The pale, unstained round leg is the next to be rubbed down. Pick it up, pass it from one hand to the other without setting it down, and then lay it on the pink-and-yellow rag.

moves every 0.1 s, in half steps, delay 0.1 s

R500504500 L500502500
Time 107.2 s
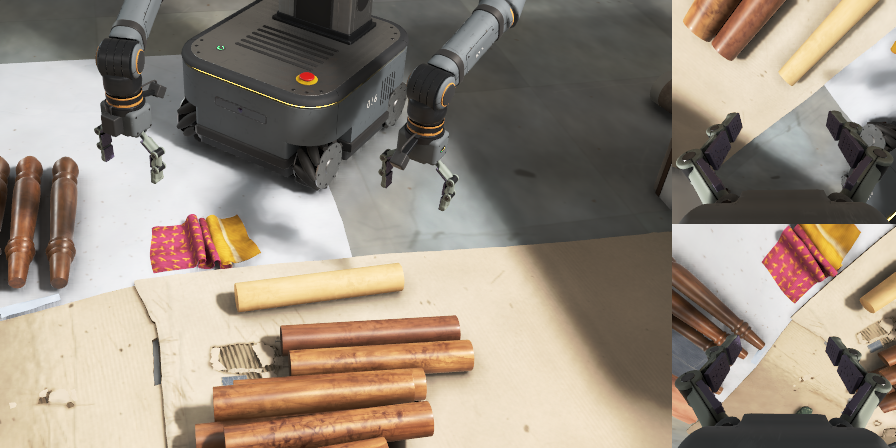C539 R418733575500600500586500448106e425646650 L548732564500600500414500552106e588649629

R498502496499504497500e504518509 L494502499499504502500
R496500495498514492500e502534513 L486502496500508504500
R492496490494524487500 L474502494498516508500
R489494487492532482476 L465502493497520512476
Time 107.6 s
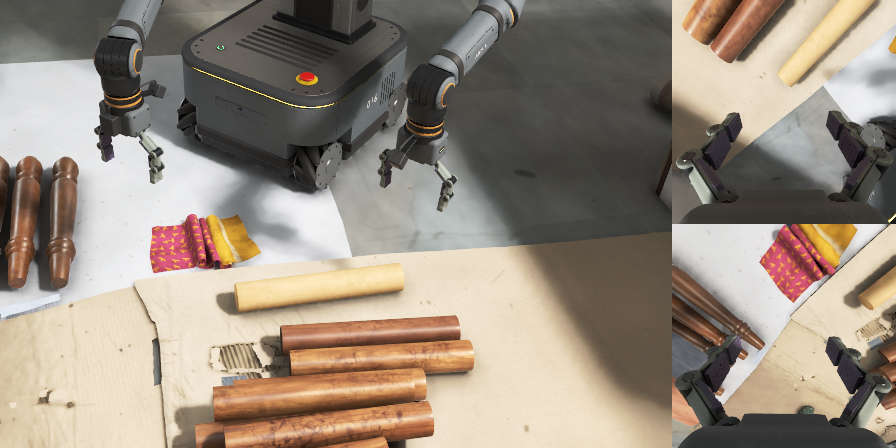C539 R417732574503600499582497443106e426650651 L546733564498600500417498555106e588650629

R487492483492536479500 L458502492495526513500
R485488482491538476500 L453500489494528515500
R482484483490540473500 L451502488493530517500
R480482483490540473500 L450500487493530517500
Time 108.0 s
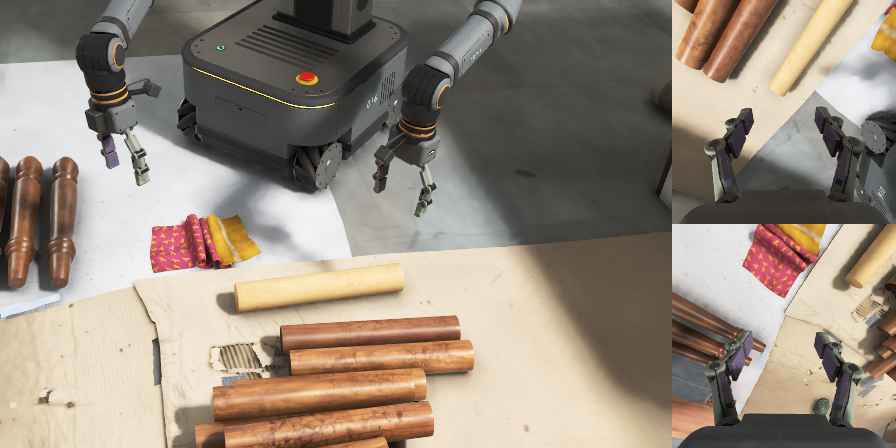C539 R415730572514599491567484428082e422653653 L539732562489599497426494567082e586655630

R480480486490540473500 L450502490493530517500
R479476488490540473500 L449502489491530516500
R477472491489540471500 L451502488489532515500
R475468495489538471500 L451502488488532516500
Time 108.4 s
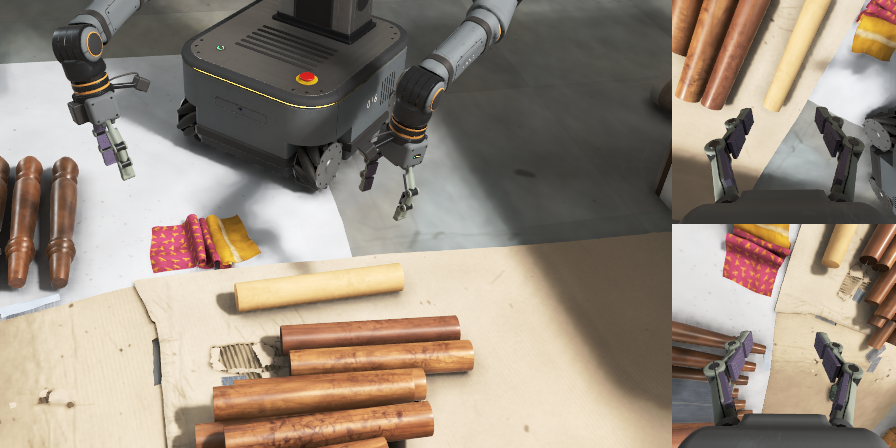C539 R412726569526595481546471416082e420660657 L531732560480598496440491579082e583660631

R474464497490536469500 L451502488488530516500
R475460499489536468500 L451500488486530515500
R474456505489536468500 L450502490486530515500
R474450513488534465500 L450500490486530515500
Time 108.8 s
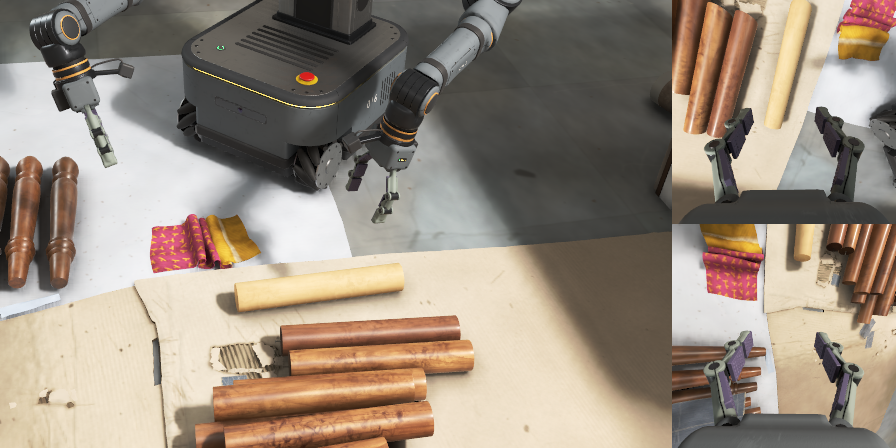C539 R408719569537588469521460411082e417666662 L523732558470595493456493589082e580665631

R475442520488532465500 L453502489487528514500
R479436527489528463500 L457502491486526513500
R484436532490524466500 L461502491487522511500
R490442533490518469500 L467502492488518509500
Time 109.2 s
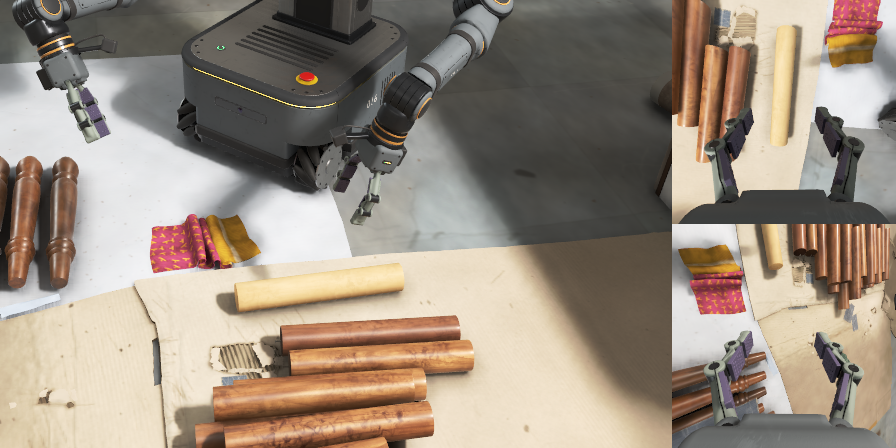C539 R404708573546577456497452412082e414674670 L516732557462592491470497595082e577669632

R494456526493512477500 L478500494492514507500
R497476517496506486500 L486502496
hold
hold
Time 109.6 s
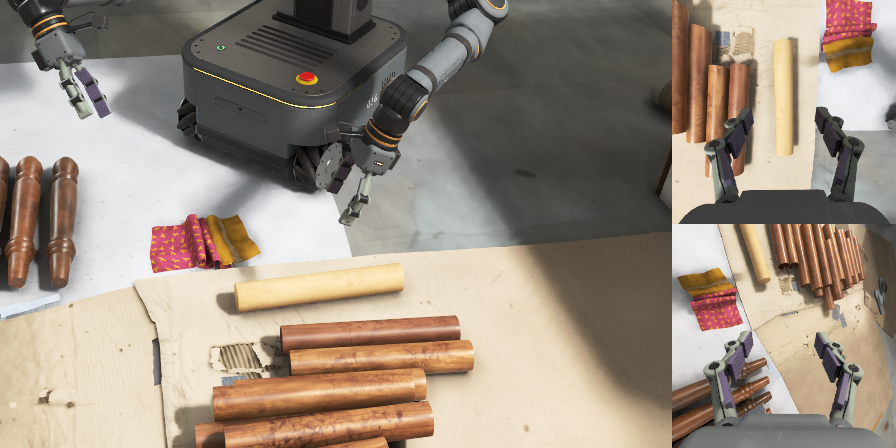C539 R403702577550571451488450414082e413678674 L513732556459591491476499597082e575670632

L500502500
hold
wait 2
R497506498
L498504499
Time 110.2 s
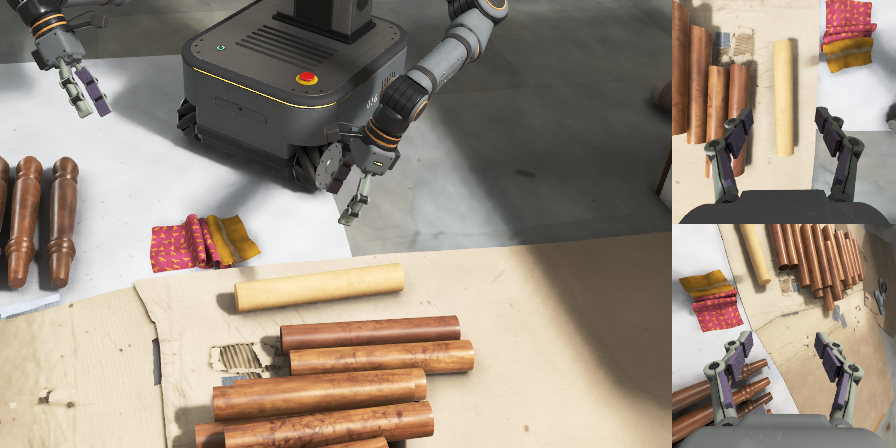C539 R403702577551571451488450414082e413678674 L513732556459591490476499597082e575670632

R497506498
hold
hold
R500506500
R500512500e502508501 L500510500e500506500
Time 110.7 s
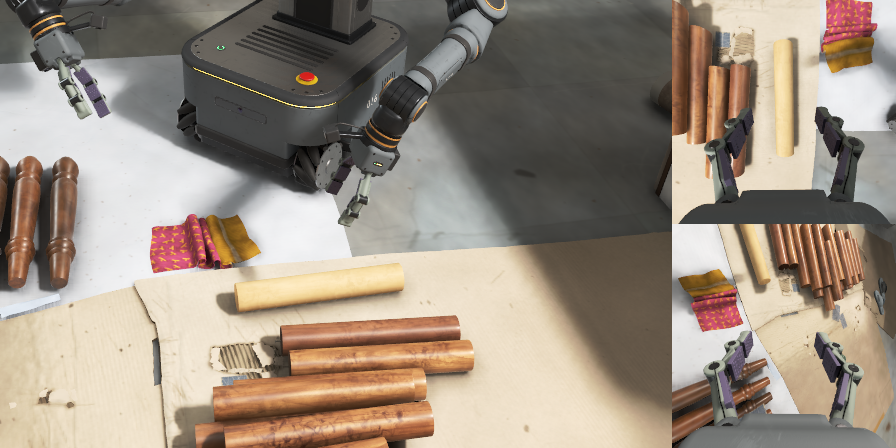C539 R403703576551571451488450414082e413677674 L513732556459591490476500597082e575671632

R500526500e502522501 L500524500e500520500
R498542499e502538501 L500540500e500538500
R498558499e502550501 L499556502e499552502
R498570499e502556501 L499570502e494562503
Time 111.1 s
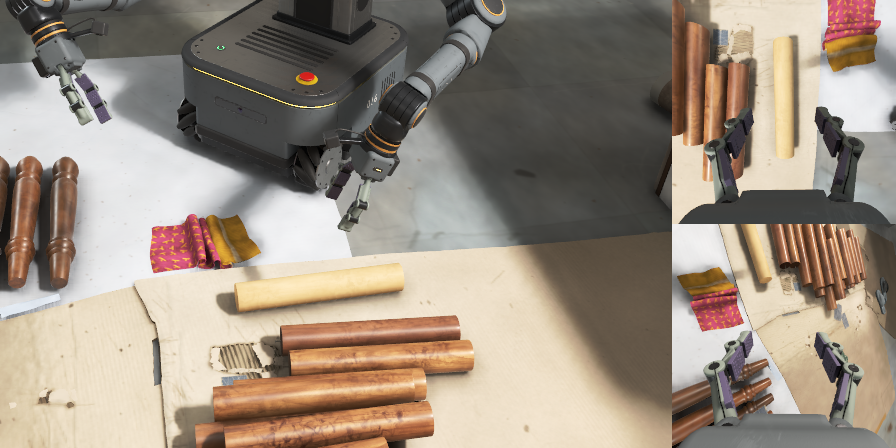C539 R403708576551571451488450414082e413682674 L513738556459591490476499597082e575676632

R498568499e502556501 L500568500e494562503
R499564502e502556501 L498564499e497558501
R498558499e502556501 L498556499e500554500
R500558500e502556501 L500556500e500554500
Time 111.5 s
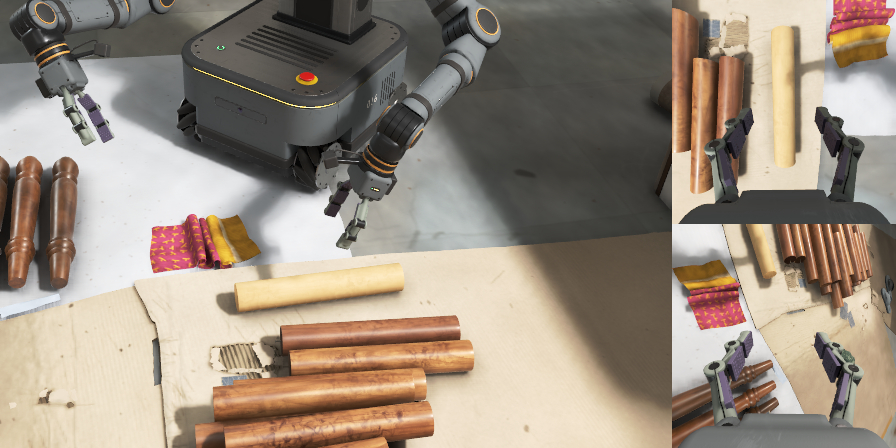C539 R403718577551571451488450414082e413691674 L513748556459591490476499597082e574686632

R498556499e501554498 L500556500e501554498
R500558500e503556499 L500558500e500554500
R498558499e501556498 L500558500e500554500
R498558499e500556500 L500556500e500554500
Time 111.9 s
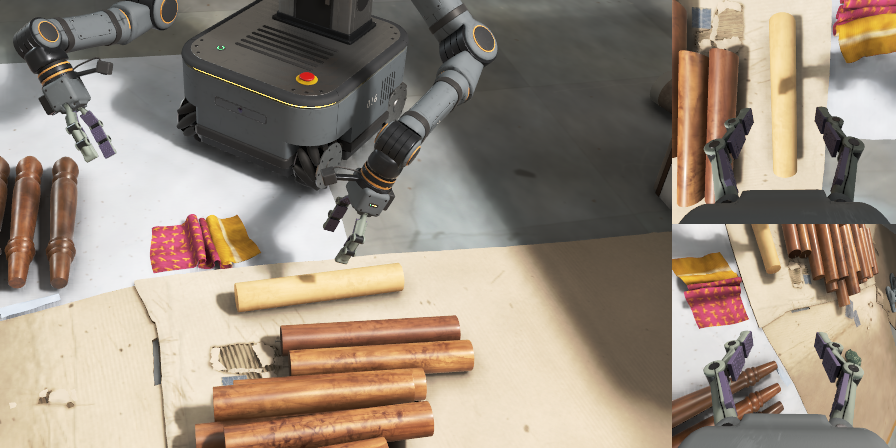C539 R403727576551571451488450414082e413700674 L513757556459591490476499597082e574695632

R498556499e501556498 L500554500e501554498
R500552500e501556498 L500550500e504550498
R500542500e501550498 L500540500e506542497
R500526500e501534498 L500526500
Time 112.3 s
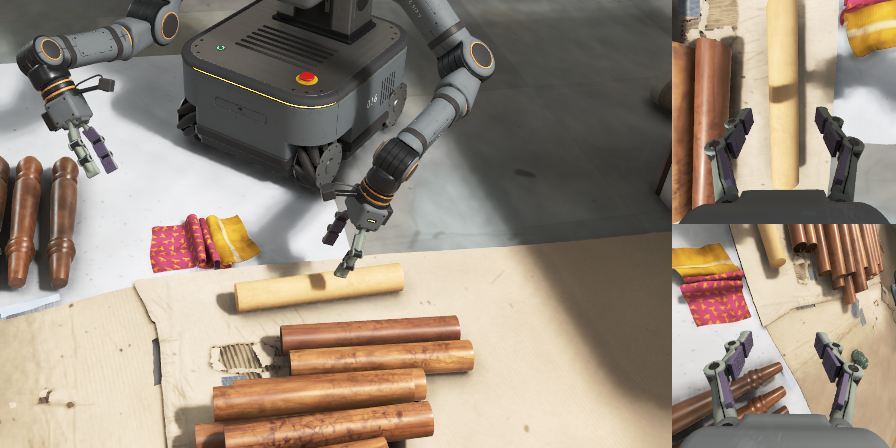C539 R403735576551571451488450414082e413709674 L513765556459591490476499597082e575703632

hold
hold
hold
hold
L494528499
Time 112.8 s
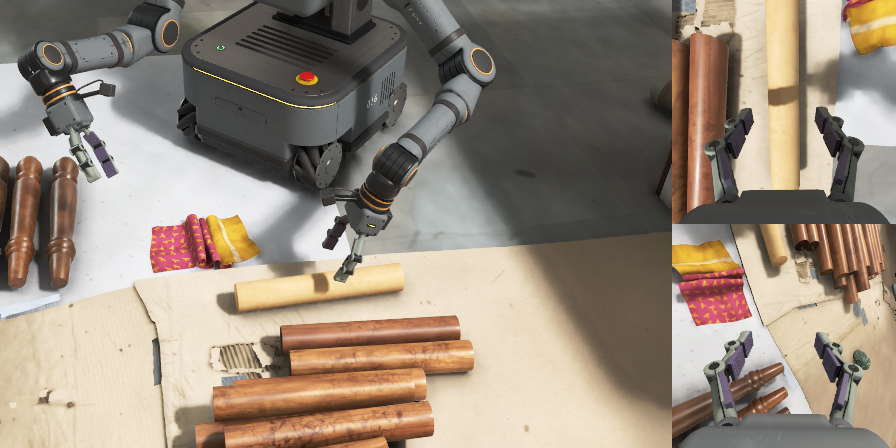C539 R403736576551571451488450414082e413711674 L513766556459591490476499597082e575704632

L488554497
L483576497
L483580497
L485572498
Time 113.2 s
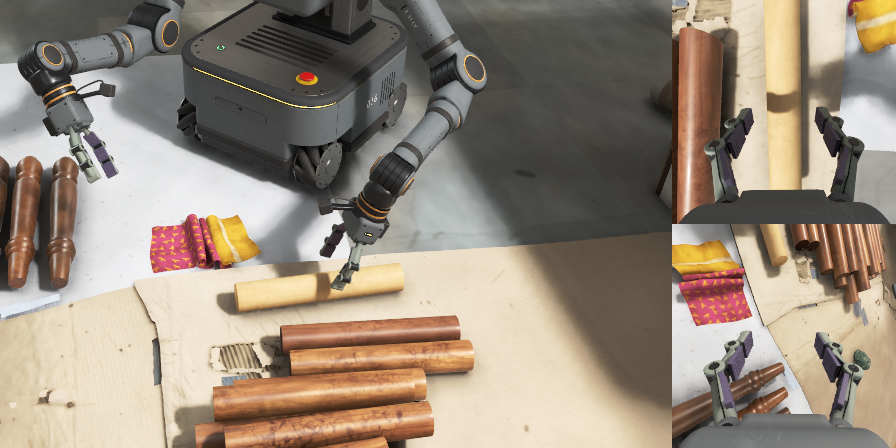C539 R403737576551571451488450414082e413711674 L512774556459591491476499597082e568712633

L488558497498498499460
L492540498498498499460
L495522497500498500460
L498510499501500498460
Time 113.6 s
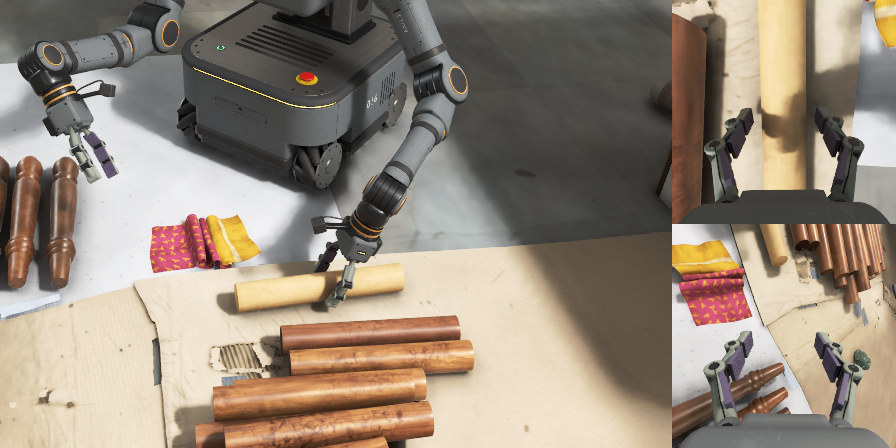C539 R403737576551571451488450414082e413711674 L510783555459591490476499597076e563716634

L500504500501500498460
L499504502500500500460
L500504500500500500490
L500504500500500500490
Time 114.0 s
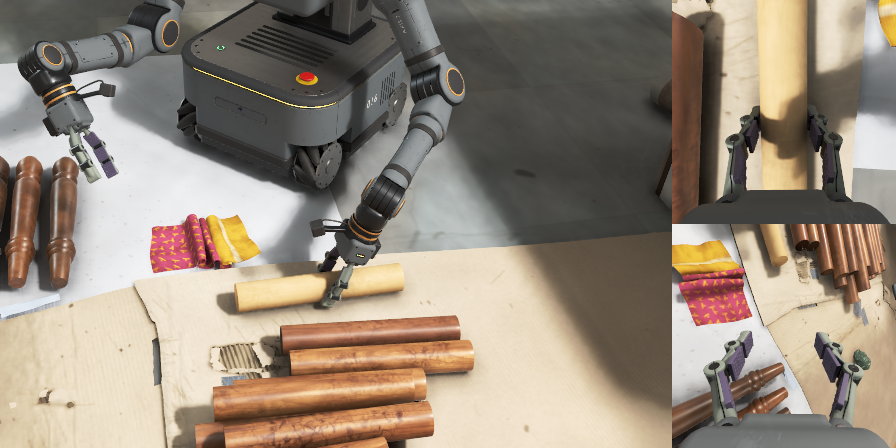C539 R403737576551571451488450414082e413711674 L510783555459591490476499597055e563716634

L500504500500500500490
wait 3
R505508496501502498500 L493484500503508499500
R510510492 L484462500504516500500
R517514487 L460440497506524501500
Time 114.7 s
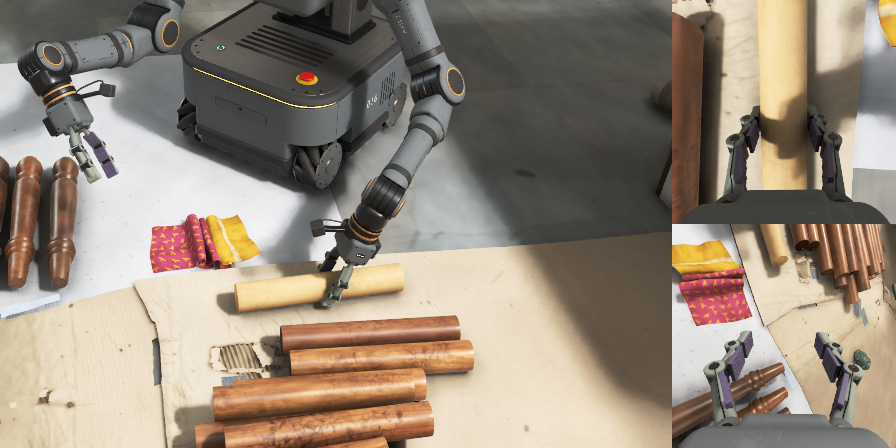C539 R404737576551571451487450414082e413711673 L509782555459591493479498598054e562716633

R518514485500502500500 L438430496506526501500
R522516483502504501500 L418430498508526502500
R522518483 L406438498506524501500
R524518482 L397446498505522503500
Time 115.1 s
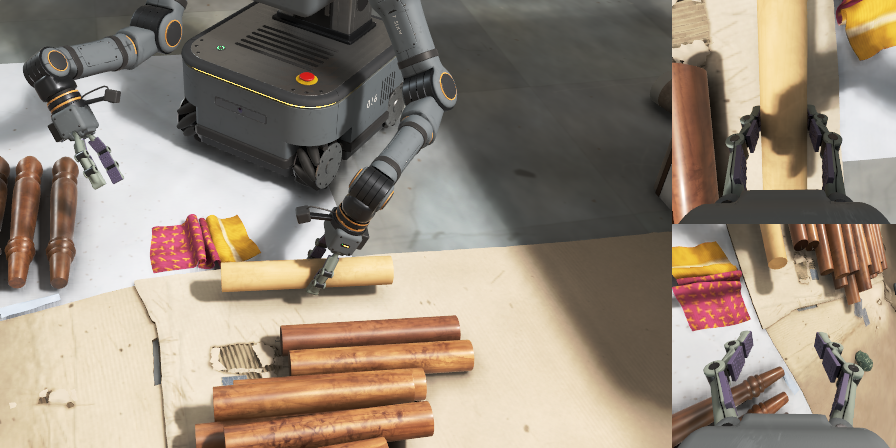C539 R407739574550571451486451414082e416711672 L499772555459591502492494600054e553717628

R525520480501502498500 L392456499505518503500
R527518478501504498500 L389464500505516503500
R525518480 L389468500503516502500
R523518481500504500500 L389472500503514502500
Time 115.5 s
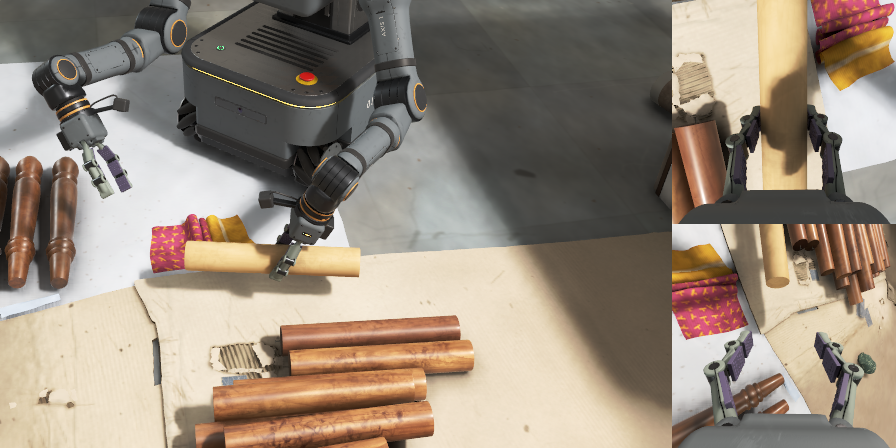C539 R411742570550572451484452414082e418710670 L482766555459591509503491600054e536719623

R523518481 L389472500503514502500
R522518483502504501500 L388476502503512502500
R522516483 L388478502503512502500
R521514484 L386480501502512501500
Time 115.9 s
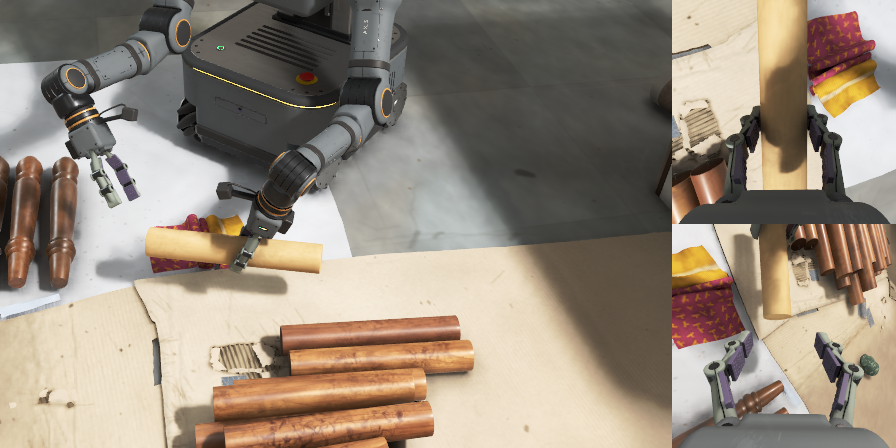C539 R415744567549572450483452414082e421710669 L464762555460590515511489599054e519716619

R518512485501502498500 L388480502502510501500
R514512487 L389482500502510501500
R513512489501502498500 L393484500502510501500
R513510489 L407486501502508501500
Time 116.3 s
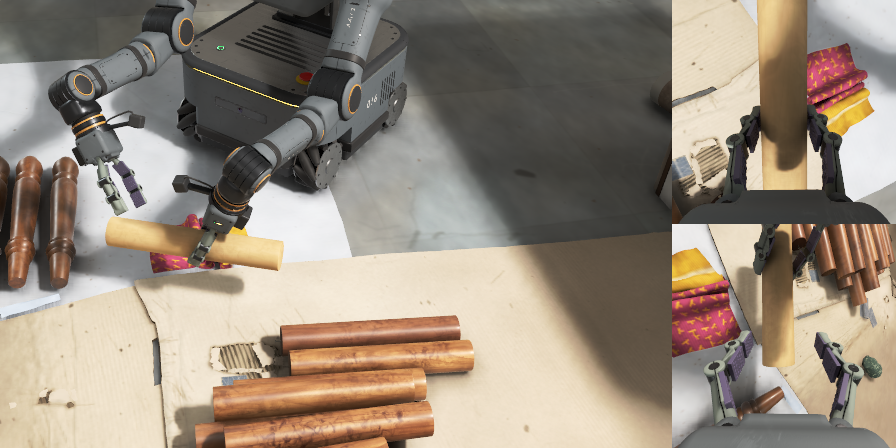C539 R418746565549572451482453414082e422708667 L446759555461590519517487598054e504709615

R512510491500502500500 L425488502502506501500
L452492500
L475494499
hold
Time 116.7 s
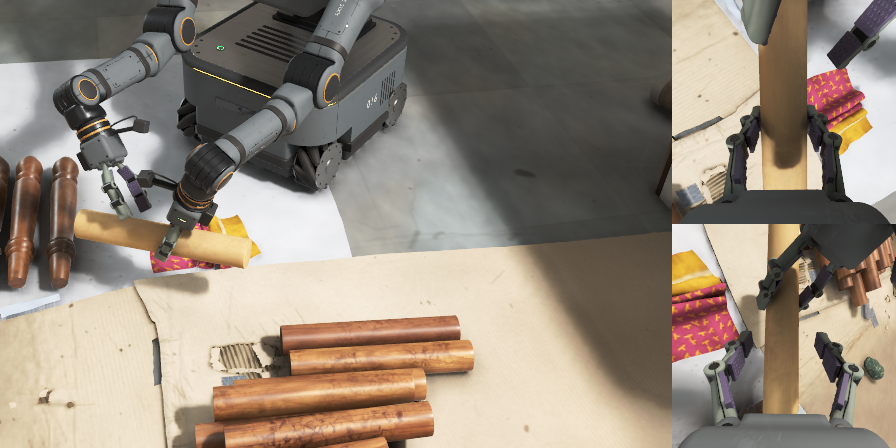C539 R419747564548572450481453414082e423708667 L434758556462590521520486597054e497702613

R500502500
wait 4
R500500500
hold
hold
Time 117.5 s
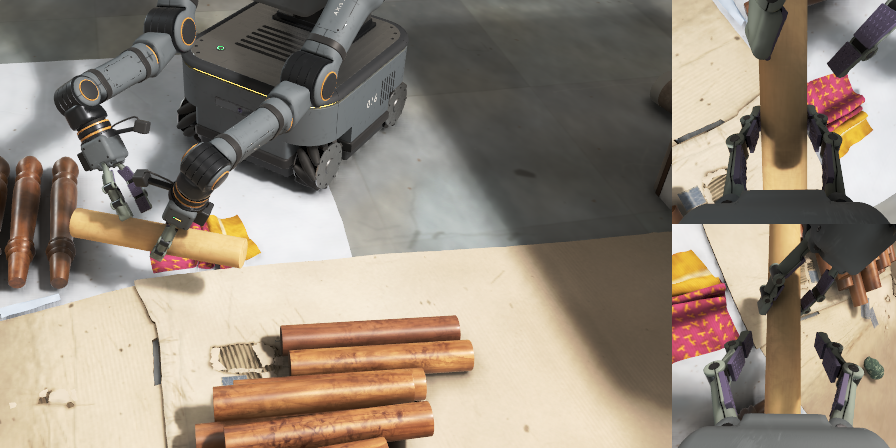C539 R419747564548572450481453414082e423708667 L434758555461590521520486597054e497702613

hold
R511520490
R521536480
R528548472
R528546472
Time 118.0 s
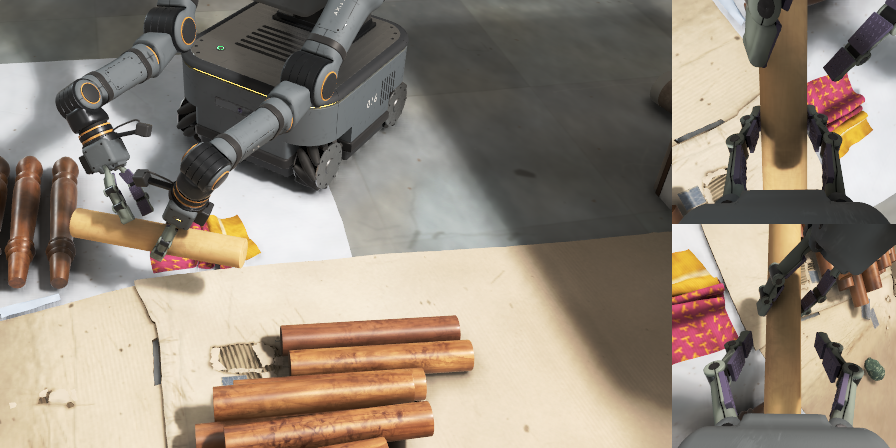C539 R421750562548572450481453414082e423706665 L434758555461590521520486597054e497702613

R524540475
R519532479500500500460
R514522485500500500460
R508514491500500500460
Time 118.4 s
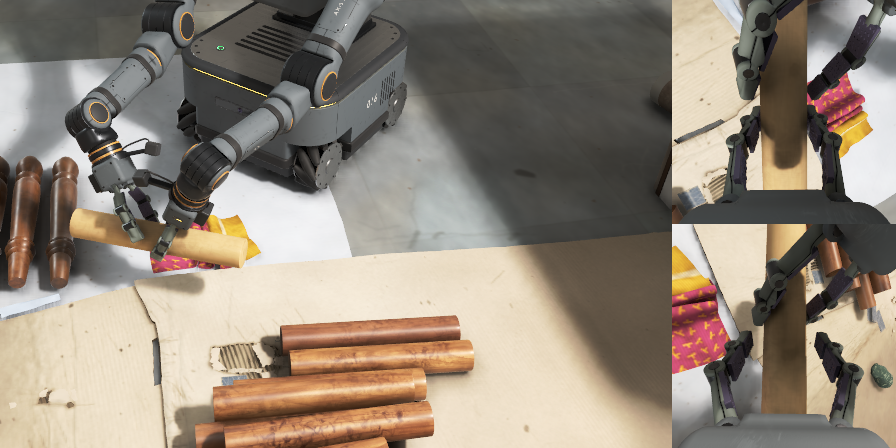C539 R425756558548572451481453414082e422702662 L434758555461590521520486597054e497702613

hold
R501504498499500502460
R500502500499500502460
R500502500500500500460
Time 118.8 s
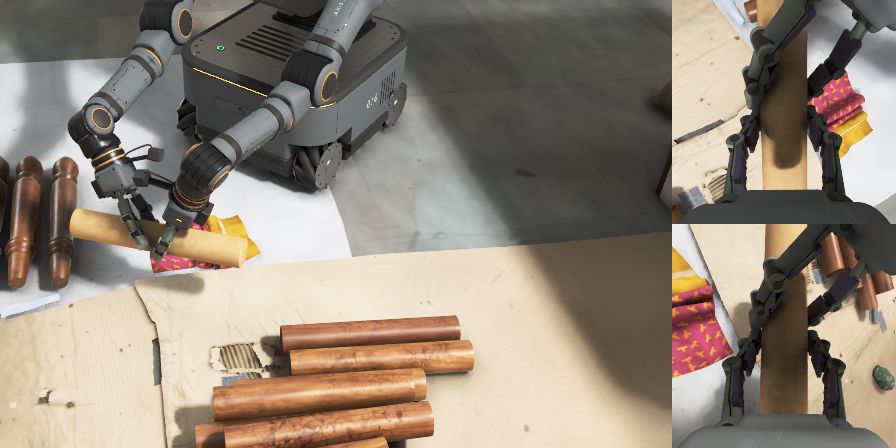C539 R426757557548572450481453414055e422701661 L434758555461590521520486597054e497702613

R500502500500500500490
R500502500500500500490
R499502502500500500490
hold
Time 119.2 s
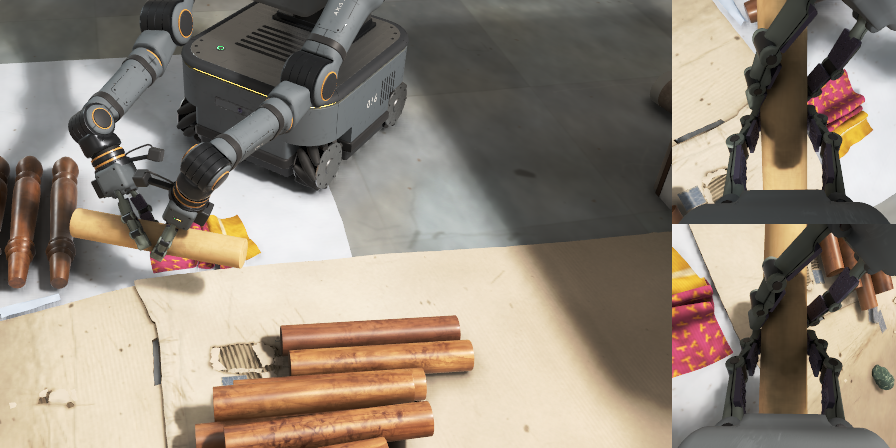C539 R426757557548572450481453414055e422701661 L434758555461590521520486597054e497702613

hold
R500502500
hold
hold
hold
L500502500500500500520
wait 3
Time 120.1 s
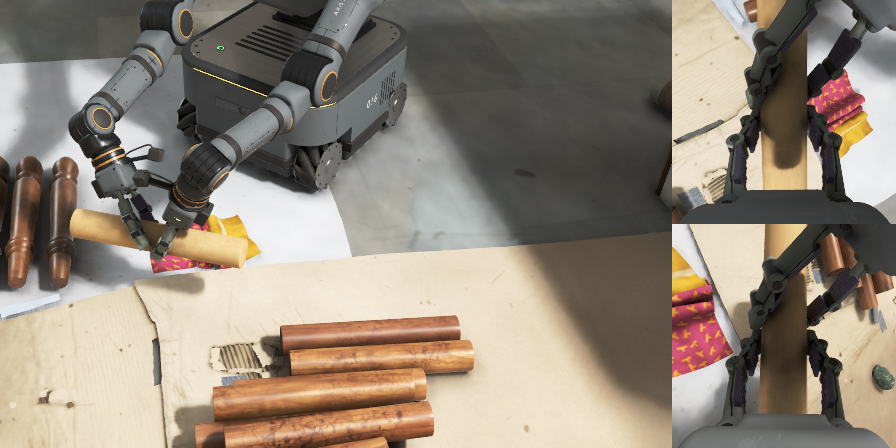C539 R426758557548573451481453414055e422701661 L433758555461590521520486597057e497702613

hold
L500504500
L505492496
L514470492
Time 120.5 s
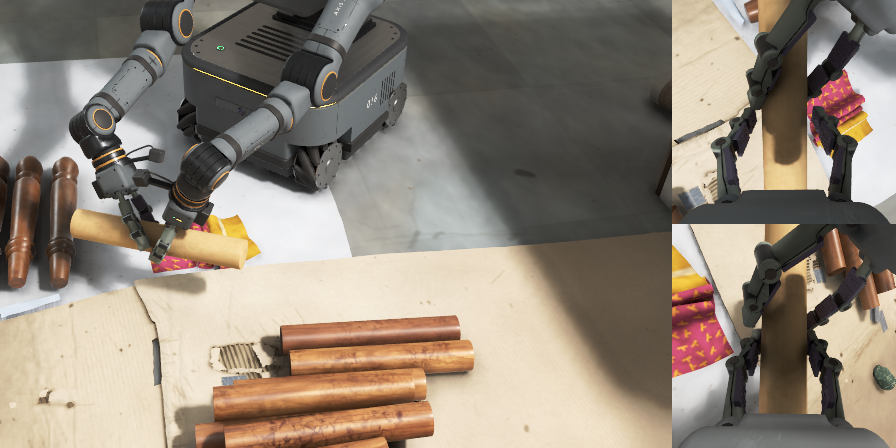C539 R426758557548573451482453413055e422701661 L434758555461590521520486597074e497702613

R488498505498498499500 L525446485
R468498516501496498500 L535430479
R442498531504494498500 L546424473
R417498547506490497500 L556426468
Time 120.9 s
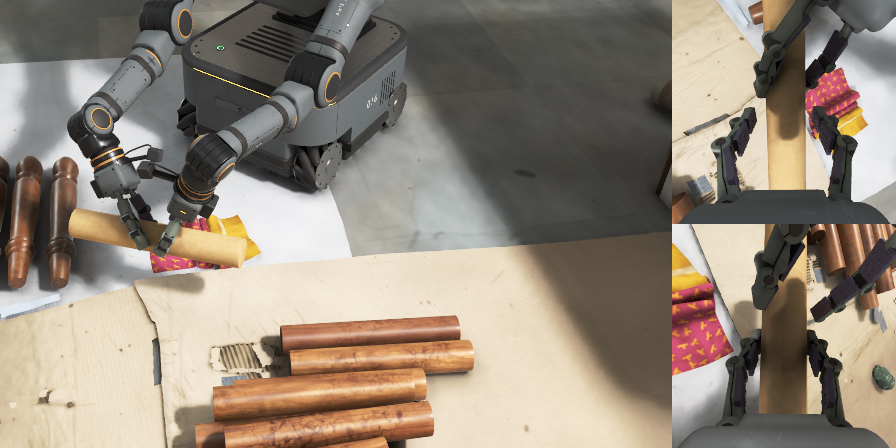C539 R424758558548573451483453413055e420701662 L438749553461590521520486597074e500702611

R410496563511482497500 L566432462501502498532
R414496580517474498500 L570438460
R448496590522468499500 L566446462
R494502594526464499500 L557458466500500500500
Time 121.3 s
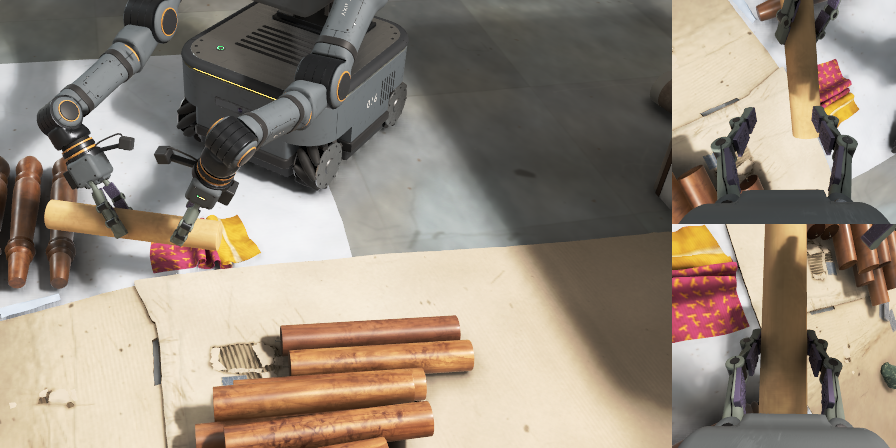C539 R410757569554575462492460409055e411699663 L448738547462590521521486597078e505699606

R542514591526464499500 L540470475
R579530583525466501500 L525484485
R599548572521472500500 L510494494
R606566560517478498500
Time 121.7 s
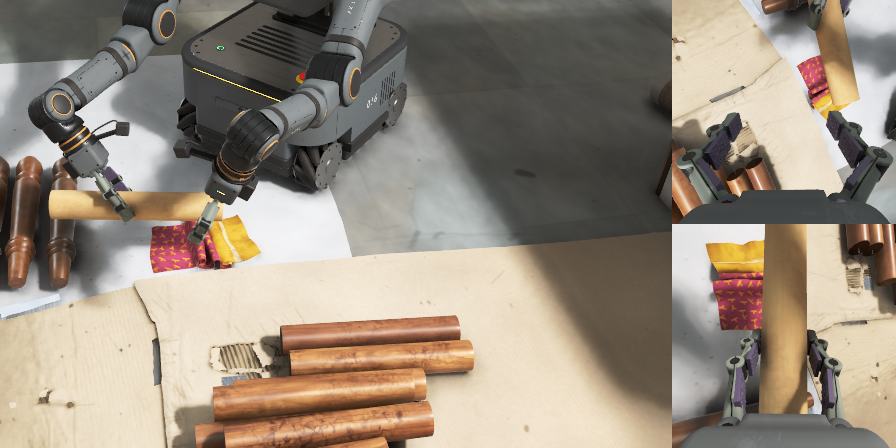C539 R416760583558580483511472404055e417706666 L455733543461590521521486597106e508697604

R596578547513484498500
R576586533
R550584522
R528574512
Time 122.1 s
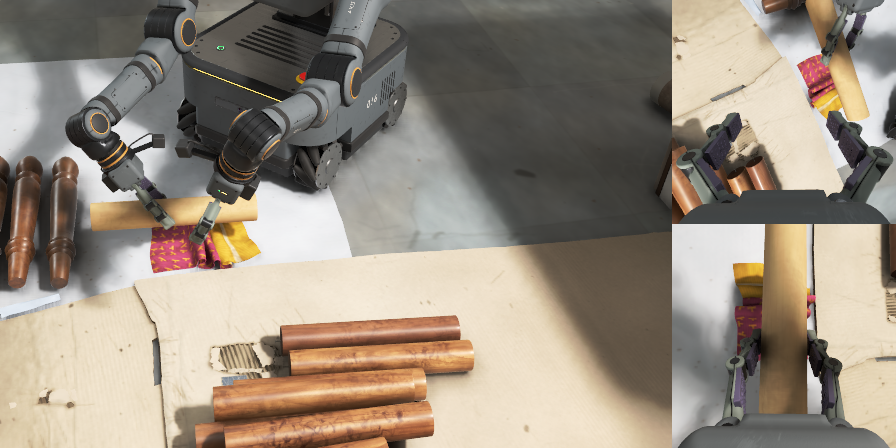C539 R431772590559581494519479404055e424710668 L455732543462590521521486597106e508697604

R512556507
hold
R500512500
hold
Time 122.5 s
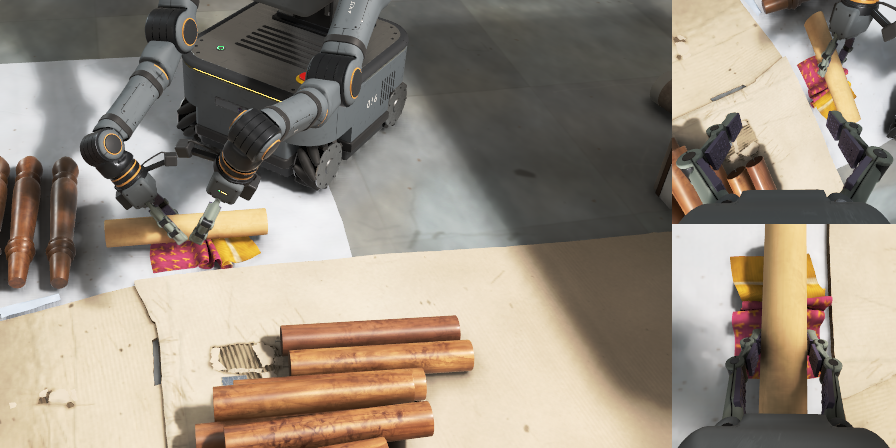C539 R433781591559580494519479404055e423709667 L455732543462590521521486597106e508697604

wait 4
R498498499
hold
hold
R498500499
R498506499
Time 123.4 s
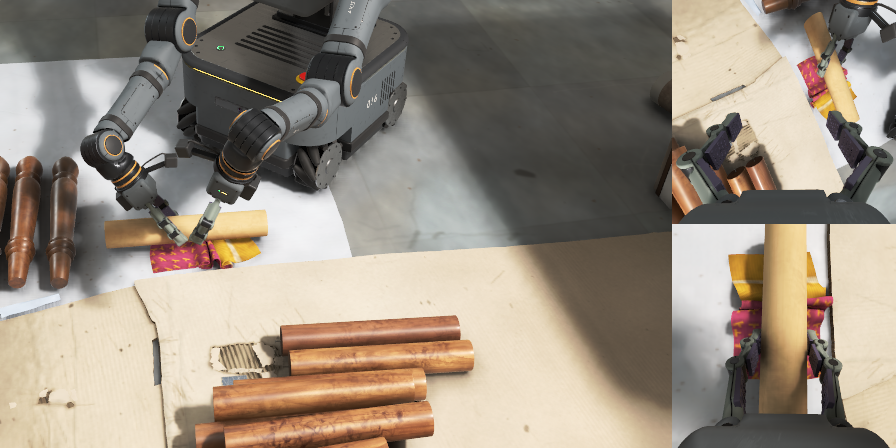C539 R433781591559580494519479404055e423708667 L455732543462590521521486597106e508697604

R498510499
R500514500
R500514500
R498514499
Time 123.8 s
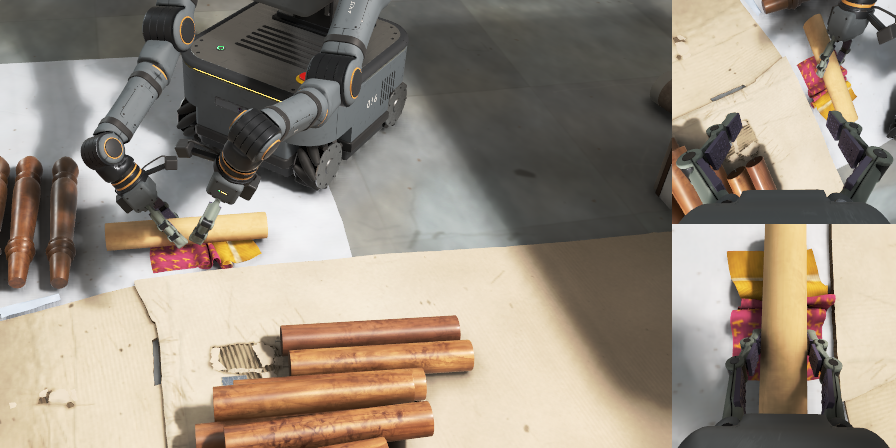C539 R433783591559580494519479404055e422707666 L455732543462590521521486597106e508697604

R498514499
R498514499
R498514499
R498518499e484468479
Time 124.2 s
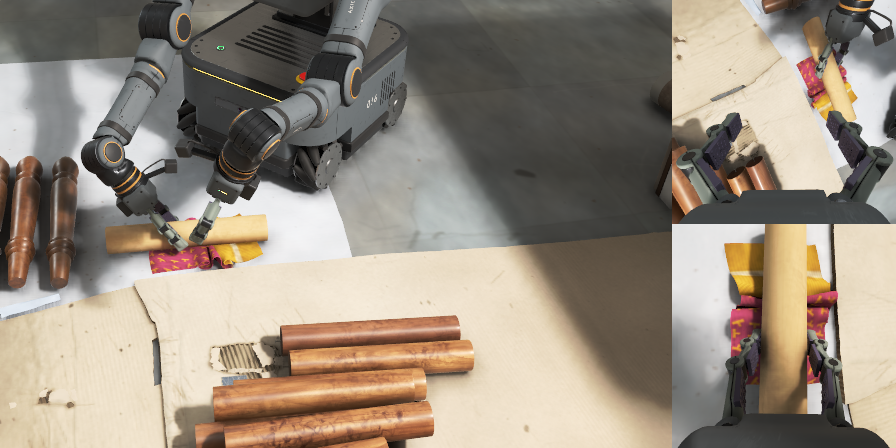C539 R433785591560580494519479404055e420704664 L455732543461590521521486597106e508697604

R500504500500500500500
hold
hold
hold
